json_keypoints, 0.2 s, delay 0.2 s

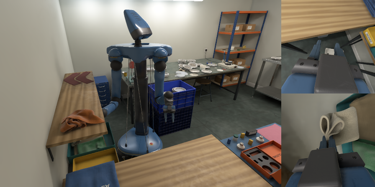R 562 -442 885, 29 -88 -38, -11 37 -92, 9. L 510 305 940, 76 3 -64, 5 -100 0, 47. Base. Camera 1537 210 1676, -89 -12 -44, -12 99 -2
{"right": {"points": [527.8, -337.0, 930.9, 564.1, -447.7, 898.6, 560.8, -437.0, 871.4]}, "left": {"points": [418.5, 300.6, 1017.0, 511.8, 271.2, 939.8, 508.7, 337.9, 939.5]}, "base": [0.0, 0.0, 0.000]}

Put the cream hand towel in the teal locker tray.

{"right": {"points": [510.8, -317.8, 925.6, 550.1, -422.0, 879.2, 546.2, -410.8, 857.4]}, "left": {"points": [418.4, 300.7, 1017.1, 511.6, 271.3, 939.9, 508.5, 338.0, 939.6]}}
